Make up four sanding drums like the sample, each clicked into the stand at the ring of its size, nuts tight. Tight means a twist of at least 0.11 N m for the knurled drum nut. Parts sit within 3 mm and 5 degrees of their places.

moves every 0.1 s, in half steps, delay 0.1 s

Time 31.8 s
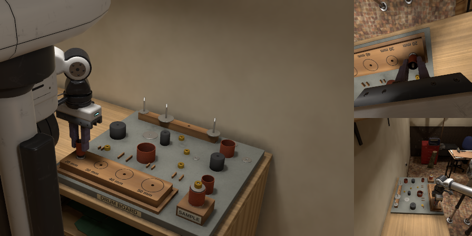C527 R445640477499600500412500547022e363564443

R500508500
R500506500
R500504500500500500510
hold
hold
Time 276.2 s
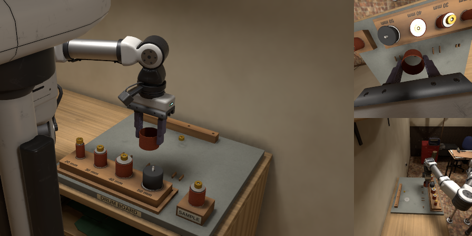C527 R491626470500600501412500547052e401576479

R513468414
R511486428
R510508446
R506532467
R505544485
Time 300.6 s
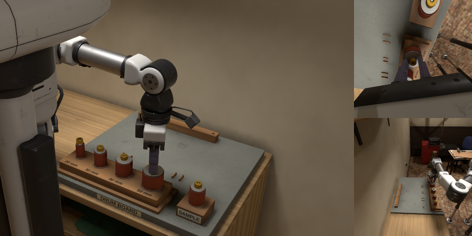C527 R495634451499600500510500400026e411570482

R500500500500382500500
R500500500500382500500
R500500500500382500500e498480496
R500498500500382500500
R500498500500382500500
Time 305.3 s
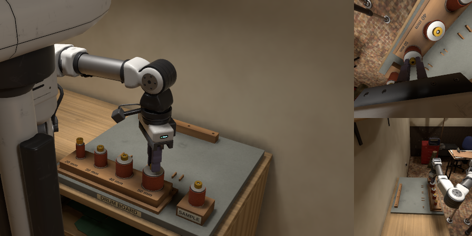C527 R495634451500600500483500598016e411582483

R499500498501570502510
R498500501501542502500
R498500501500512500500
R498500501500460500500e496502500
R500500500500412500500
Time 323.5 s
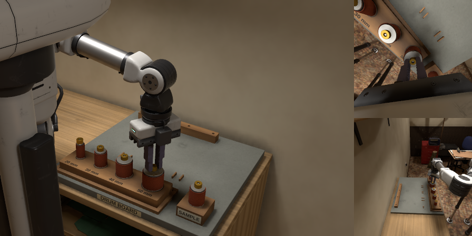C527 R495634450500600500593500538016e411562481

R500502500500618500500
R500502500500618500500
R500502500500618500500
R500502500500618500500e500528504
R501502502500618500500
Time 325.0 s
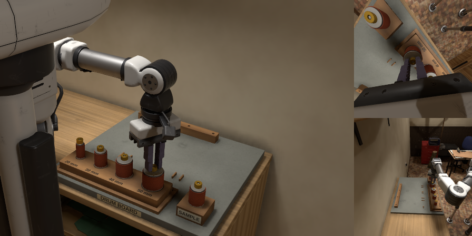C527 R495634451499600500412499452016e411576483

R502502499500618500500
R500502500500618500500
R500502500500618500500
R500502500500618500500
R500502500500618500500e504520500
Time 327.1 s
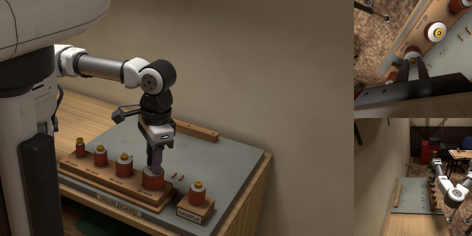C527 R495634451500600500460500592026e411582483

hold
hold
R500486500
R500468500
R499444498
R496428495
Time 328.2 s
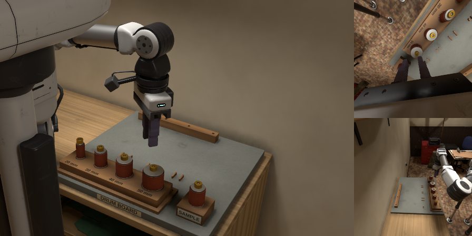C527 R491610444501600500460500592026e410564481

R490482481e498488496
R494492492e499496498
hold
hold
hold
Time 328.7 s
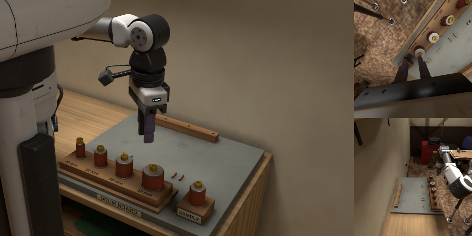C527 R490608442500600500461500592026e409562480

R500500500
hold
hold
hold
hold
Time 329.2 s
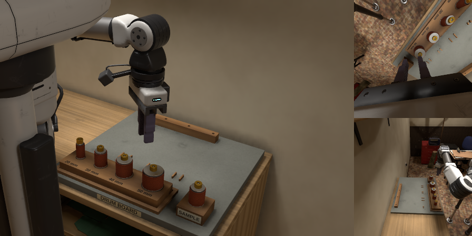C527 R490608442500600500461500592026e409563480

done
